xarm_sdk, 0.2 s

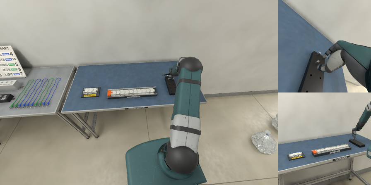R 719 -269 948, 9 -8 -99, 93 -35 11, 19, tips 15 23 125, 15 70 125, 7 43 74. Base. Camera 14 158 1713, 60 -12 -79, -19 -98 0
arm.set_servo_cartesian([718.5, -269.2, 948.5, 173.4, 2.1, 69.0])
arm.set_gripper_position(167)
arm.move_thumb(14.8, 22.9, 124.6)
arm.move_index(14.9, 70.5, 125.3)
arm.move_middle(6.7, 43.2, 74.1)
base.move(0.0, 0.0, 0.0)

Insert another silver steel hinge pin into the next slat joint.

arm.set_servo_cartesian([719.2, -272.2, 941.5, 172.8, 0.2, 66.4])
arm.set_gripper_position(170)
arm.move_thumb(14.9, 22.8, 124.6)
arm.move_index(14.8, 70.5, 125.3)
arm.move_middle(6.6, 42.8, 73.7)
